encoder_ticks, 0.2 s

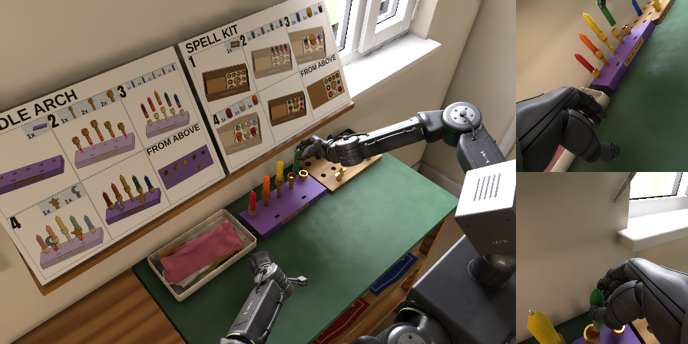R joints 107 37 -115 100 42 -57 145, 660 -123 178, 49 48 -72, 72 -70 2, 14, tips 13 27 104, 20 54 105, 6 54 104, -9 35 48, -18 35 43. L joints 102 68 -122 130 37 -39 62, 467 187 69, 15 -7 -99, -88 45 -17, 38, tips 13 -14 105, 18 -64 105, 3 -64 105, -10 -65 102, -23 -67 92. Torso joints 653. Base. Camera 19 597 1091, 53 -45 -72, -65 -76 0
3261,2464,738,3183,2521,1401,3698,14,13,27,104,20,54,105,6,54,104,-9,35,48,-18,35,43,3210,2821,658,3531,2466,1608,2752,38,13,-14,105,18,-64,105,3,-64,105,-10,-65,102,-23,-67,92,653,0,0,2048

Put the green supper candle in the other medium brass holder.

3258,2446,734,3169,2515,1421,3699,0,14,38,100,19,48,103,5,48,102,-9,35,47,-18,35,43,3207,2821,658,3530,2461,1609,2755,38,13,-14,105,18,-64,105,3,-65,105,-10,-64,102,-23,-67,92,654,0,0,2048
